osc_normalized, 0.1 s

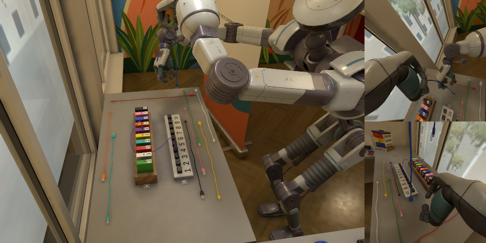R 688 -342 144, -24 30 -92, 70 71 4, 10, tips 24 37 133, 26 80 135, 9 54 93. L 686 -275 436, 0 0 -100, -71 71 0, 0, tips 24 -50 134, 28 -65 136, 9 -56 78. Base. Camera 811 942 880, -12 -78 -61, -99 15 0

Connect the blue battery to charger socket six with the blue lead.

[-0.011, 0.036, -0.005, 0.001, -0.002, 0.100, 0.84, 0.000, 0.000, 0.000, 0.000, 0.000, 0.000, 0.000, 0.000, 0.000, 0.000, 0.000, 0.000, 0.000, 0.000, 0.000, 1.00, 0.000, 0.000, 0.000, 0.000, 0.000, 0.000, 0.000, 0.000, 0.000, 0.000, 0.000, 0.000]
